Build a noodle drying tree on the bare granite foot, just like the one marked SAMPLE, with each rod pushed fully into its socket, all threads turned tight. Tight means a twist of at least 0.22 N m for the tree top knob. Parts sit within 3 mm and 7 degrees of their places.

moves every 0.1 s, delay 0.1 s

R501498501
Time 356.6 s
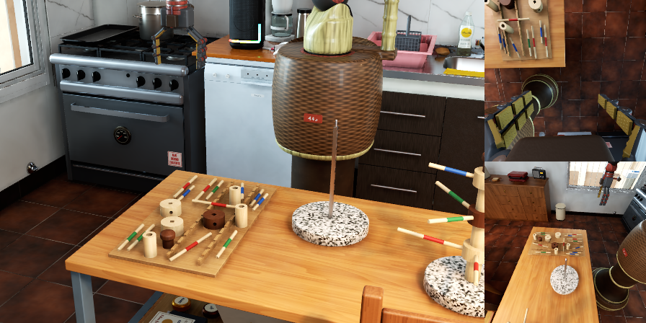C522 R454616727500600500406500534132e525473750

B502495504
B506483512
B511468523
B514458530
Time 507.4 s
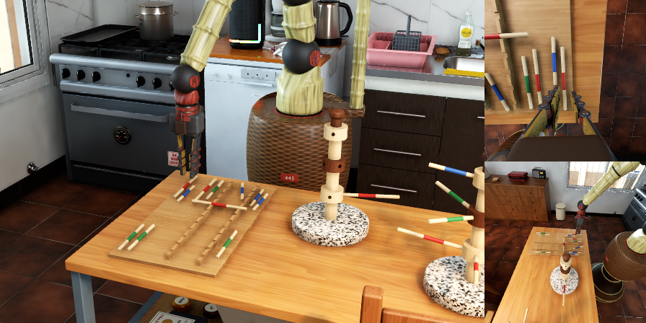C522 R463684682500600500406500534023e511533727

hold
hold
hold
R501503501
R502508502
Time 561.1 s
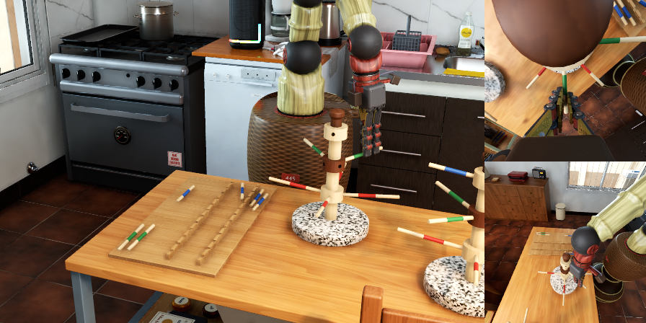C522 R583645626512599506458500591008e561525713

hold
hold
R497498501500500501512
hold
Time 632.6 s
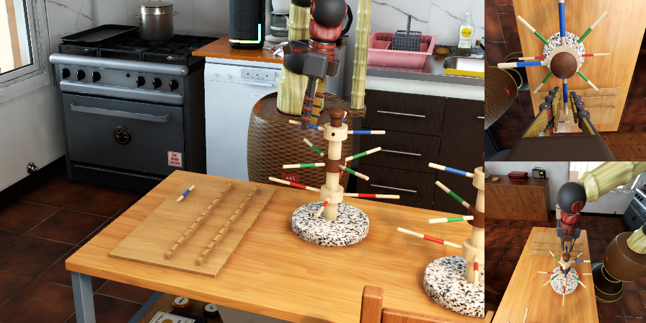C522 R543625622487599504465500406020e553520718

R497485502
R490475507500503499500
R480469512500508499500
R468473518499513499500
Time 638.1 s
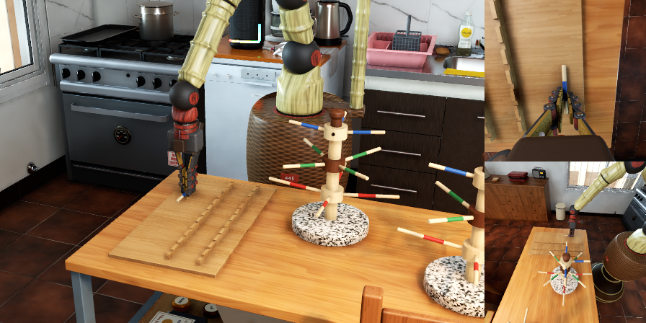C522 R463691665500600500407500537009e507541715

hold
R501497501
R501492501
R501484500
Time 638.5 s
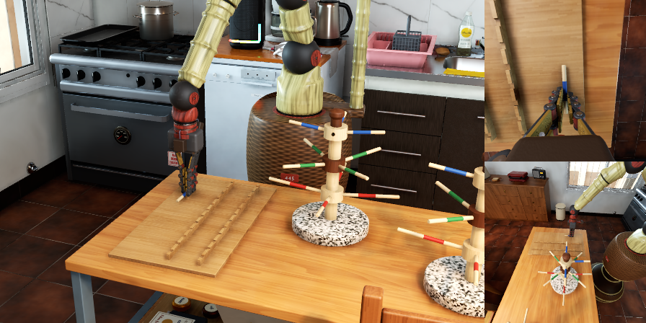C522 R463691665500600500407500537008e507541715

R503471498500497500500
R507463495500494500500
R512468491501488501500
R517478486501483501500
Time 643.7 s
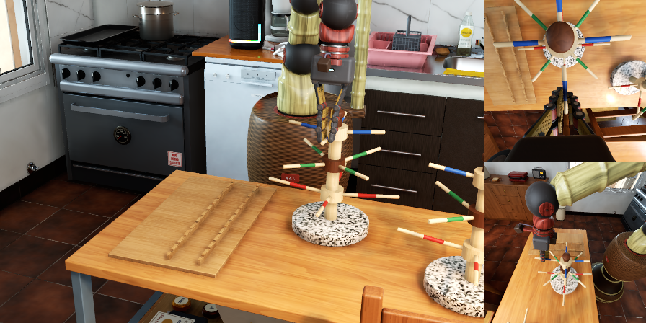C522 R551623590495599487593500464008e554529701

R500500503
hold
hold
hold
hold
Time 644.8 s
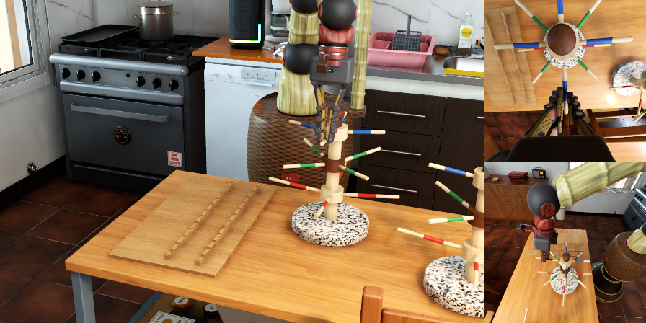C522 R550624590495599487593500464008e554529702

R500499504500499500500
R501499506
R502500508499499500500
R502500508
R502499508
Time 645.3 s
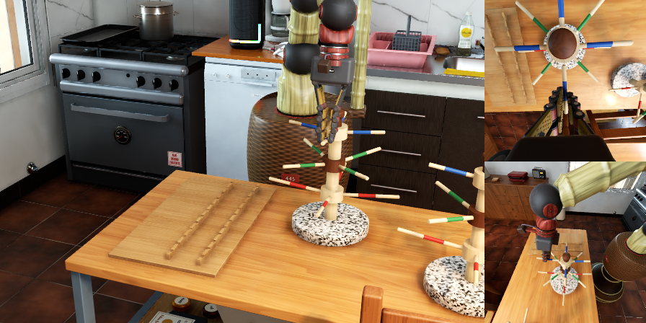C522 R551624592495599487594500465008e554528703

R501499508
R502500510
R502500511
R503500511
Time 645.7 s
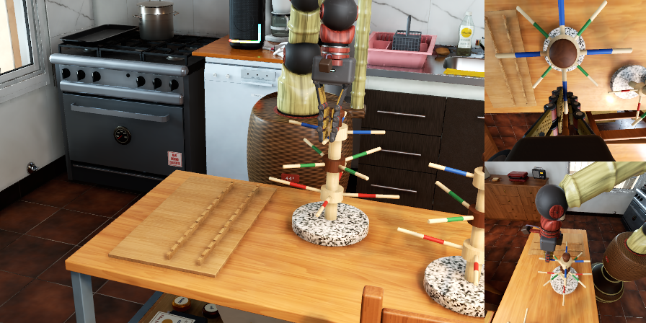C522 R552625595495599486594500465008e554526706

R502499509
R501499506
R500499505
hold
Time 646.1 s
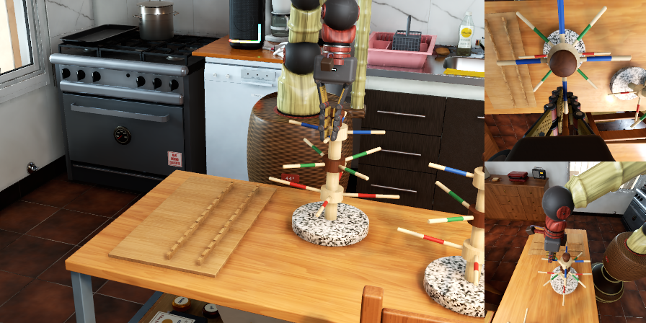C522 R553625597495599485594500465008e555525709

hold
hold
R500499506
hold
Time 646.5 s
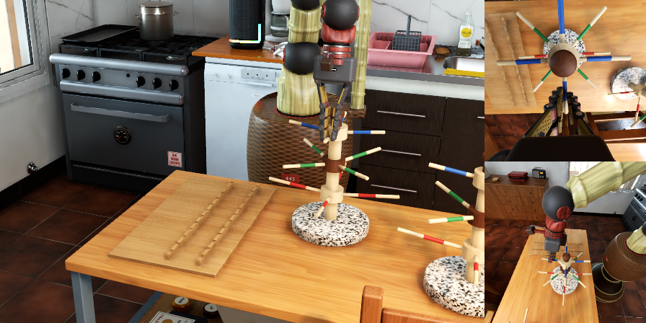C522 R553625597495599485594500465008e555524709

hold
hold
R500500505
R501500505
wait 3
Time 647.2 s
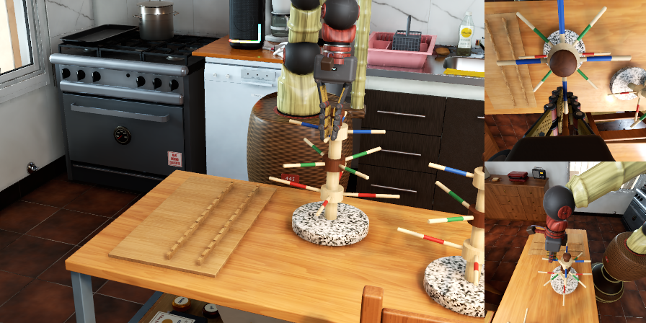C522 R553625598495599485594500465008e555524710

R499500502
R498499499
R497498496
R496497493
R495496490
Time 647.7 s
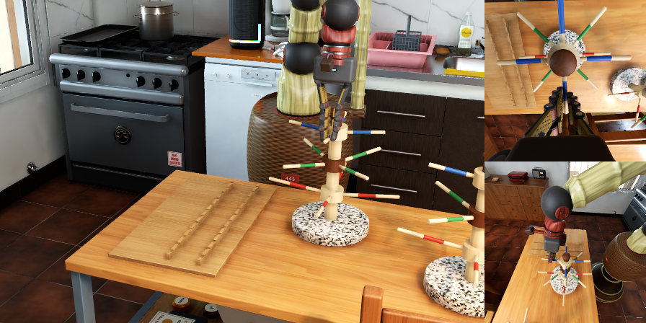C522 R553625597495599486594500465008e555525708

R495497489
R495497491
R496497494
R498497498
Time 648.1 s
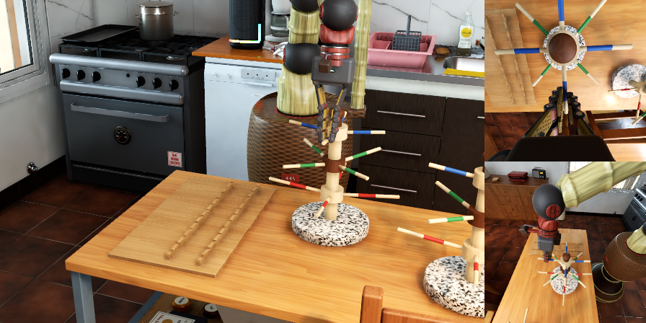C522 R551624592495599487594500465008e554528704

hold
hold
hold
R500499503
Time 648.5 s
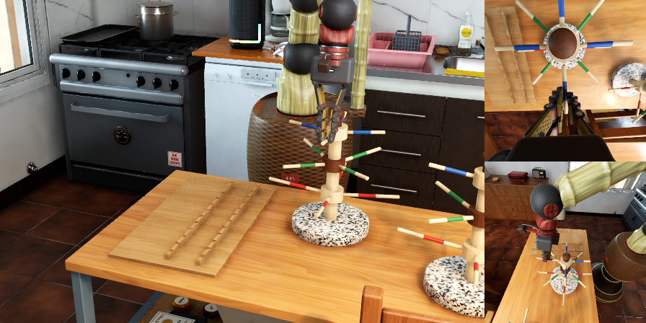C522 R551624592495599486594500465008e554528703

R501499506
R502499508
R502499509
R502500510
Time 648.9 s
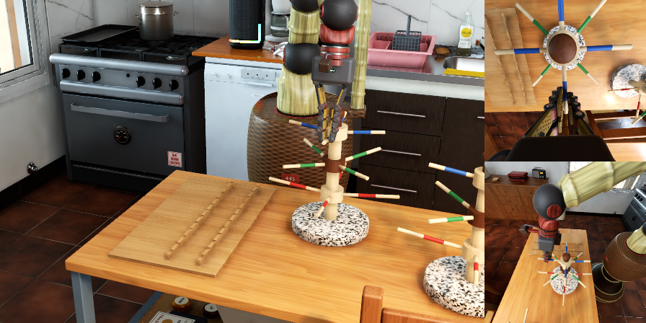C522 R552624593495599486594500465008e554527704

R502500510
R502500511
R502499510
R501499507
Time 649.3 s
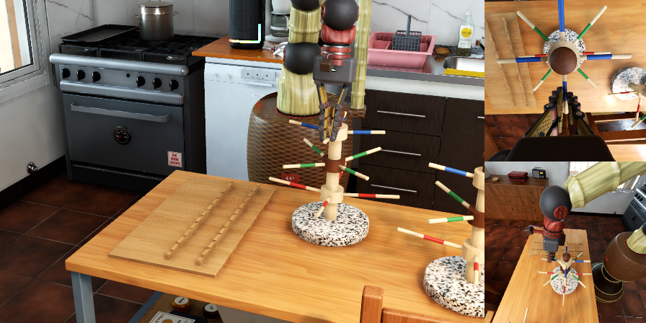C522 R553625597495599486594500465008e554525707

hold
R500499504501500500500
hold
hold
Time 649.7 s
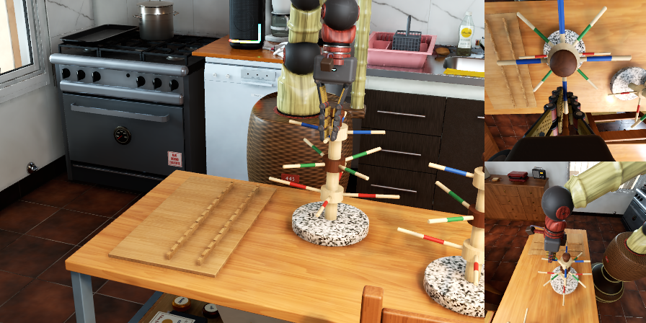C522 R553625597495599486594500465008e555525709

hold
R501499505
hold
hold
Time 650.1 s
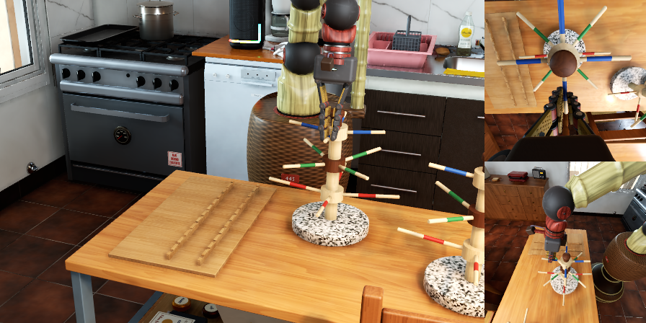C522 R553625597494599485594500465008e555525709

R499499501
R498499498
R497498495
R495497491
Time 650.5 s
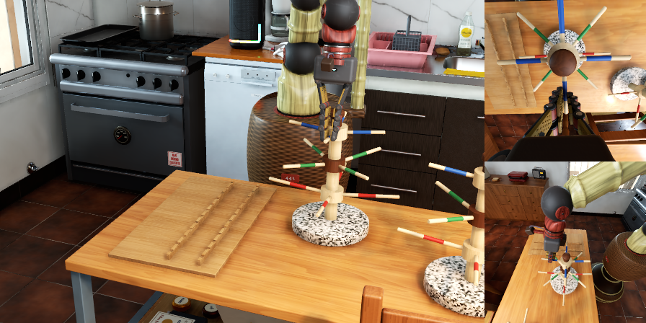C522 R553625597495599486594500465008e555525708

R495497490
R495497490
R496497492
R497497494
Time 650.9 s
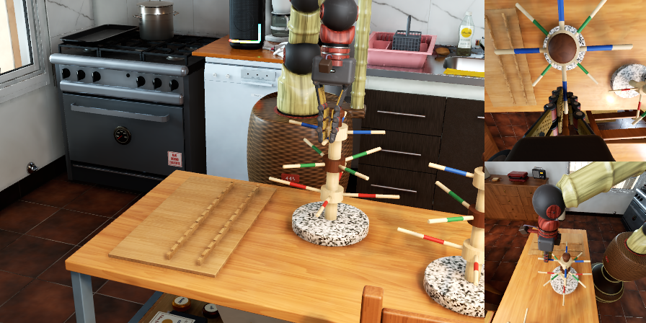C522 R551624592495599487594500465008e554527704

R498497498
hold
hold
hold
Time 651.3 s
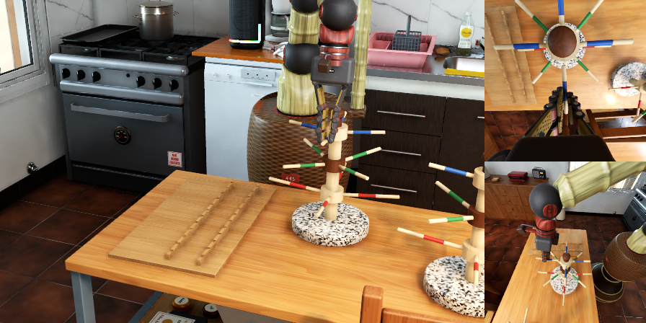C522 R551624591495599486594500465008e554528703

R500499503
R501499506
R502499508
R502499509
R502499511
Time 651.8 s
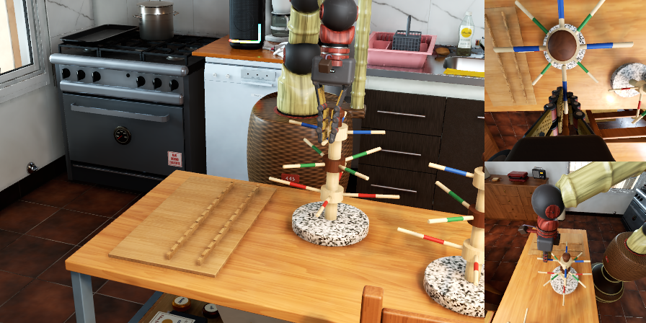C522 R551624592495599486594500465008e554527704

R502500511
R503500511
R503499510
R501499507
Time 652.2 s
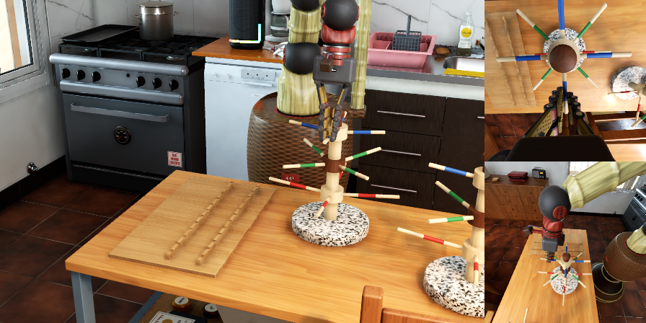C522 R553625596495599486594500465008e555526707

hold
hold
R500499504
hold
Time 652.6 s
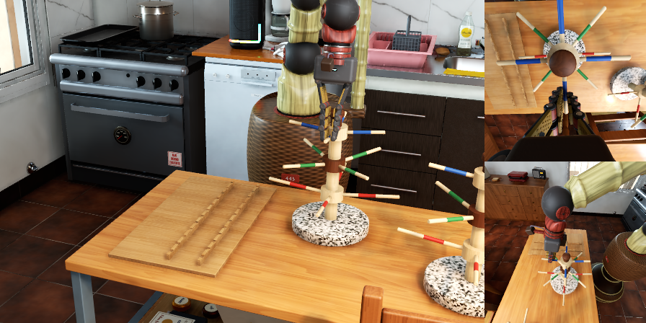C522 R553625597495599486594500465008e555525708

hold
R499499502
R498498498
R496498495
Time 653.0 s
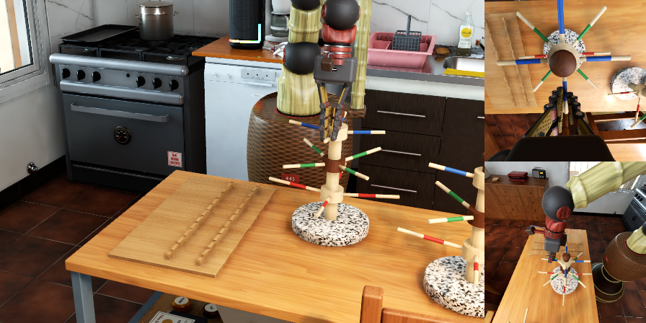C522 R553625597495599486594500465008e555525709

R495497491
R495497490
R496497491
R496497493
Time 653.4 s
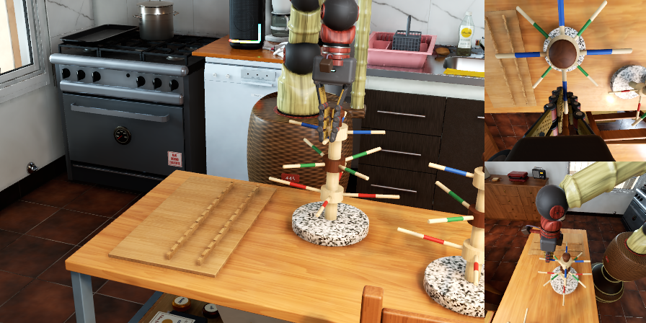C522 R552624594495599486594500465008e554527705

R497497494
R498497497
hold
hold
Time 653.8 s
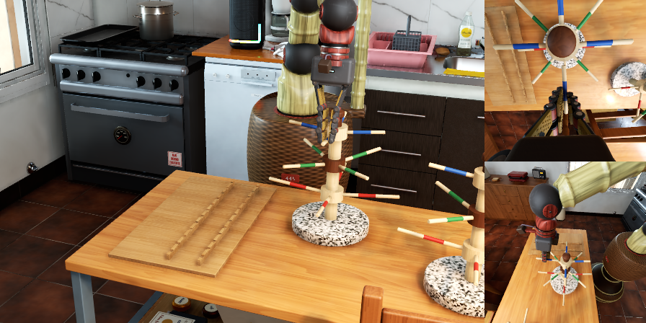C522 R551624591495599486594500465008e554528703

hold
R500498504499500500500
R500499507
R501499509499500500500
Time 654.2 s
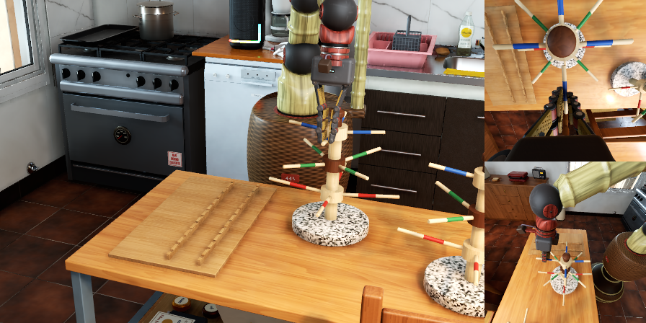C522 R551624591495599486594500465008e554528703

R502499510
R503499510
R503500512
R503500512
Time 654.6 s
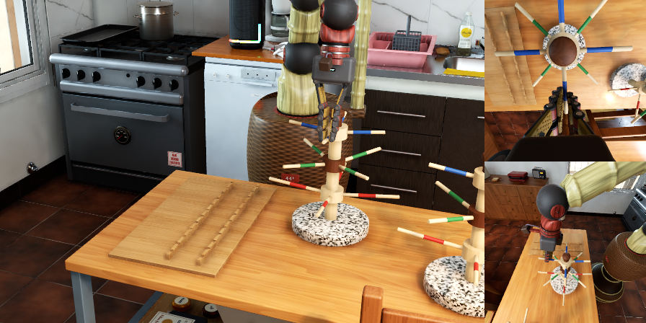C522 R552624594494599484594500465008e554526706

R502500511
R501499507
hold
hold
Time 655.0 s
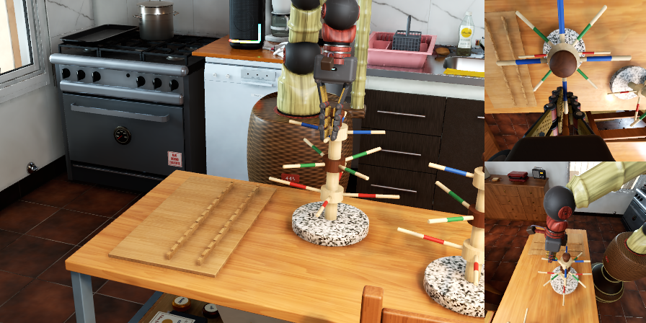C522 R553625597494599484594500465008e555524709

R500499505
hold
hold
R500499502
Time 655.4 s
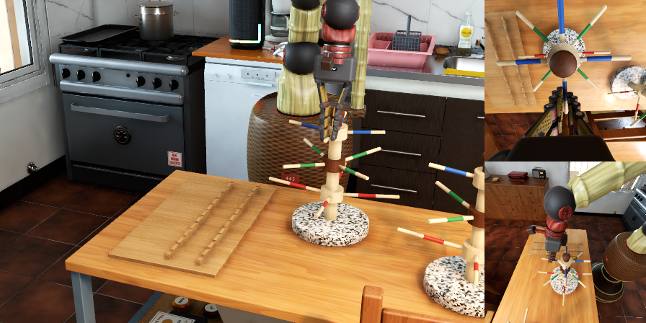C522 R553625597494599484594500465008e555524710

R498499499
R497498495
R496497492
R495497490
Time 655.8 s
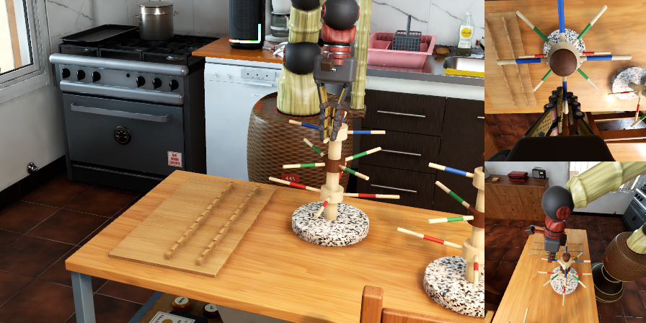C522 R553625597494599485594500465008e555525708

R495497490
R495497492
R496497494
hold
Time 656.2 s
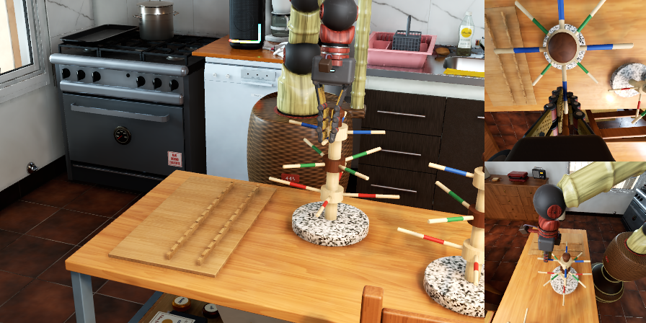C522 R552624593495599486594500465008e554527704

R499498500
hold
hold
R501498504
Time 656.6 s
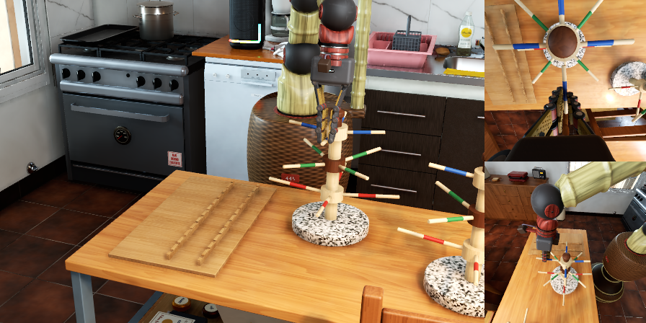C522 R551624591495599485594500465008e554528703

R502498506
R502498508
R502499509
R502500510
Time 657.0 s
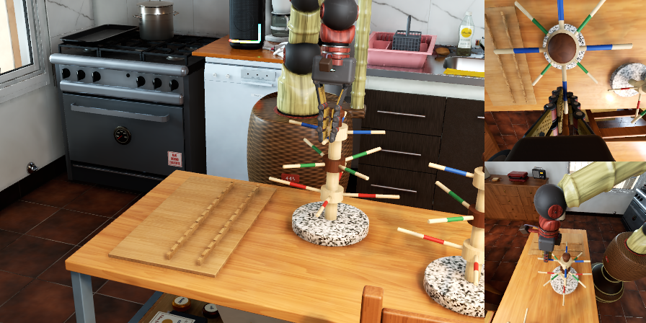C522 R552624593494599485594500465008e554527705

R502500510
R503499511
R503499510
R501499507501500500500
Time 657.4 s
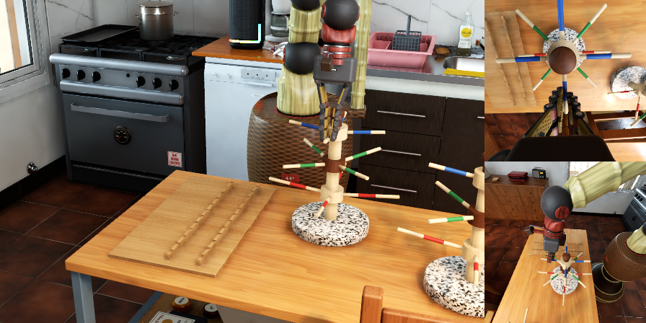C522 R553625596495599485594500465008e555525708

hold
hold
hold
R500498503500500500512
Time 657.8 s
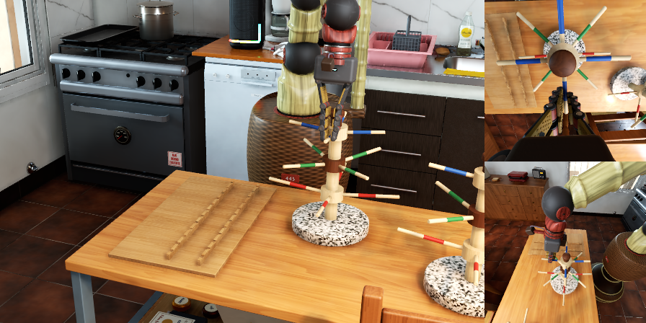C522 R553625597494599486594500465008e555525708

hold
hold
hold
hold
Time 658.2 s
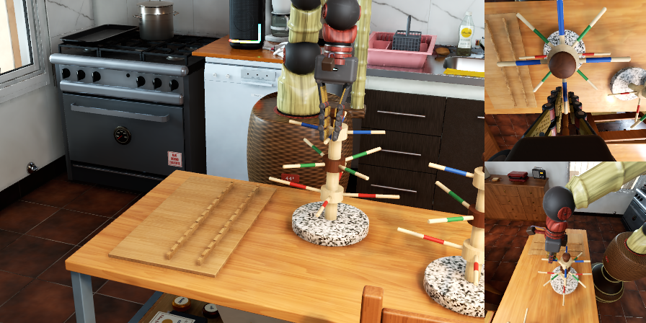C522 R554625598494599485594500465016e555525709

hold
R499498501
R499493502
R498486501500500500506
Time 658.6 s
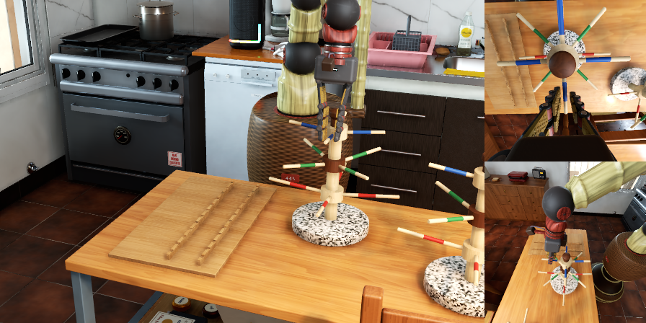C522 R554625598494599486594500465020e555525708

R497475495
R494467488500500500527
R490466475
R487470465500501499535
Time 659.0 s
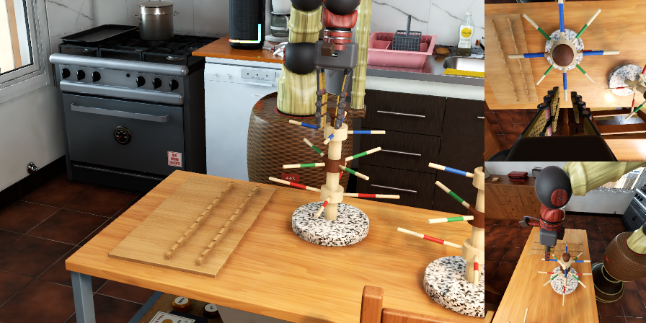C522 R552614594494599486594501465029e554524708

R487473464
R489474472
R493479486
R497484498
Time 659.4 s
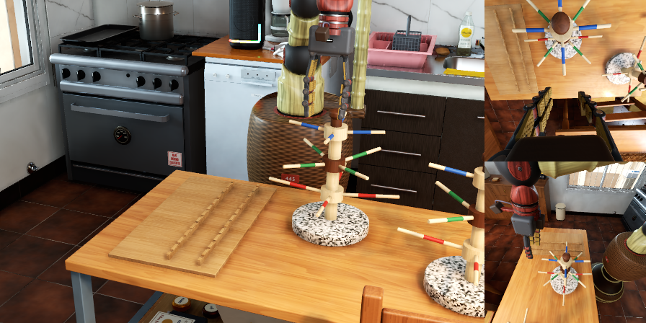C522 R547604580495599487594500465060e553531697

R499490503
R499493502
R499497500
hold
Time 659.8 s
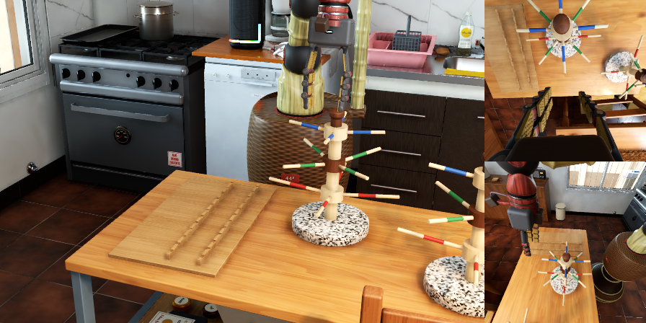C522 R547600581495599486594500465060e552531696

hold
hold
hold
hold
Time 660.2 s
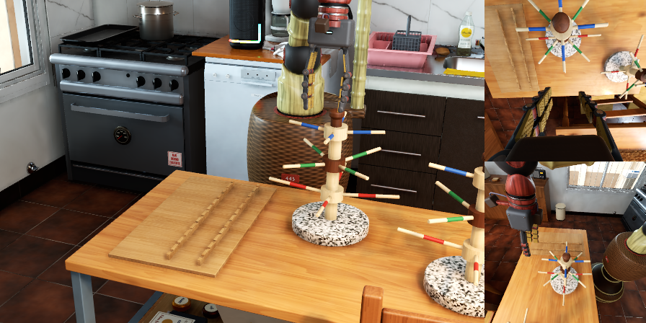C522 R547601580495599486594500465060e552531696

hold
hold
hold
hold
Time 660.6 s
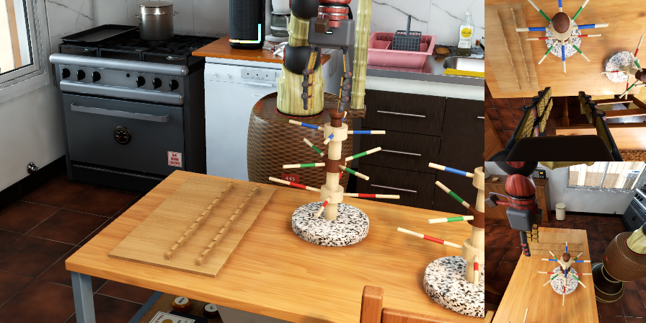C522 R547601580495599486594500465060e552531696

hold
hold
hold
hold
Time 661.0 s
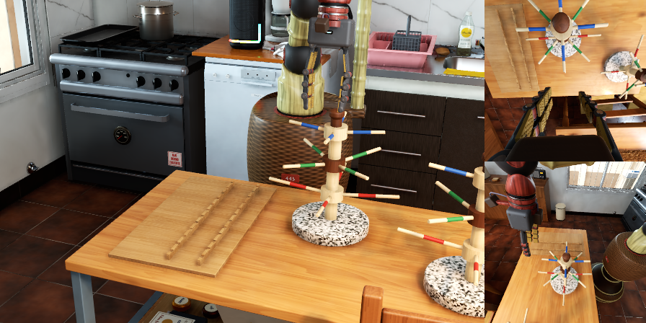C522 R547601580495599486594500465060e552531696

done
